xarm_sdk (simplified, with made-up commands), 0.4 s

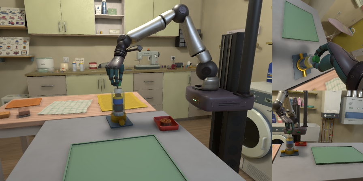R 558 70 1028, 0 0 -100, 46 89 0, 24, tips 16 26 124, 24 64 125, 6 66 125, -10 43 56, -22 42 51. Base. Camera 549 941 1187, -9 -97 -22, -100 10 0
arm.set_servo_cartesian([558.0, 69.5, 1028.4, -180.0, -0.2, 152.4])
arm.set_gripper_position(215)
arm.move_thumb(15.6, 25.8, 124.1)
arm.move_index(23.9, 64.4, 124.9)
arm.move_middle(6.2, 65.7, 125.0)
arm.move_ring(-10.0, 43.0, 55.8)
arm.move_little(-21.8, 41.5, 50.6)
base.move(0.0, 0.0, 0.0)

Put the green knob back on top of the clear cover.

arm.set_servo_cartesian([557.8, 70.8, 1020.6, -180.0, -0.2, 152.4])
arm.set_gripper_position(82)
arm.move_thumb(15.7, 38.2, 121.1)
arm.move_index(22.8, 58.6, 123.1)
arm.move_middle(6.0, 58.8, 122.3)
arm.move_ring(-10.4, 42.6, 55.8)
arm.move_little(-21.1, 40.8, 51.2)
base.move(-0.1, -0.1, 0.0)
